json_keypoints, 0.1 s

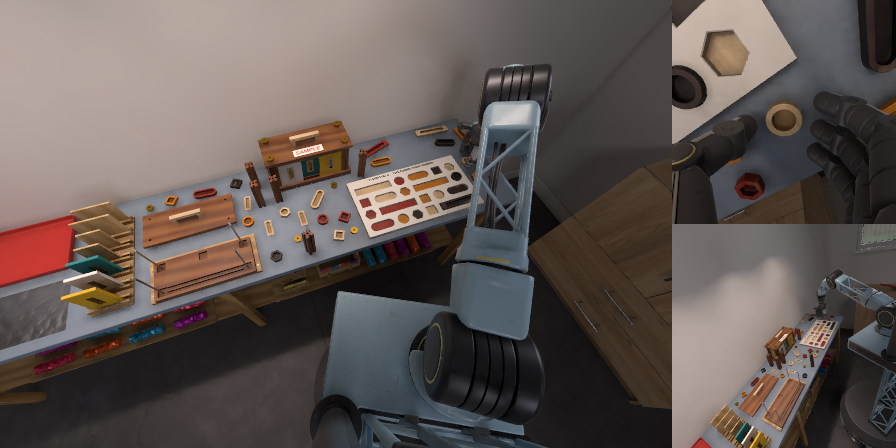R 899 -222 824, 0 0 -100, 98 -18 0, 53, tips 0 -39 176, 30 37 178, 0 38 178, -30 37 178. Base. Camera 5 213 1722, 48 7 -87, 14 -99 0
{"arm": {"points": [899.1, -222.4, 944.0, 863.3, -215.7, 823.9, 935.5, -228.8, 824.1], "thumb": [0.0, -39.1, 175.6], "index": [30.3, 36.8, 177.8], "middle": [0.0, 37.6, 177.9], "ring": [-30.3, 37.4, 178.2]}, "base": [0.0, 0.0, 0.000]}

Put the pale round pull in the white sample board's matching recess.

{"arm": {"points": [899.2, -222.4, 931.8, 863.3, -215.6, 811.7, 935.8, -228.8, 811.9], "thumb": [0.0, -39.3, 175.7], "index": [30.3, 37.2, 177.6], "middle": [0.0, 37.7, 177.9], "ring": [-30.3, 37.2, 177.6]}}
